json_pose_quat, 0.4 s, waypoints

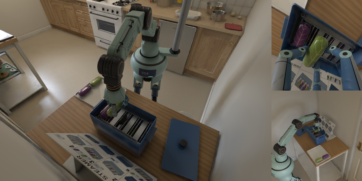R 629 -110 204, -2 -3 -100, 41 91 -3, 47, tips 0 -33 147, 25 16 146, -27 16 146. Base. Camera 1013 41 750, -68 -10 -72, -15 99 0
{"arm": {"position": [0.629, -0.110, 0.204], "rotation": [0.005, -0.210, -0.978, 0.016], "gripper": 0.047, "thumb": [0.000, -0.033, 0.147], "index": [0.025, 0.016, 0.146], "middle": [-0.027, 0.016, 0.146]}, "base": [0.000, 0.000, 0.000]}

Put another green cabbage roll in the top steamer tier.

{"arm": {"position": [0.630, -0.108, 0.178], "rotation": [0.004, -0.207, -0.978, 0.015], "gripper": 0.032, "thumb": [0.000, -0.029, 0.145], "index": [0.023, 0.014, 0.145], "middle": [-0.025, 0.014, 0.145]}}
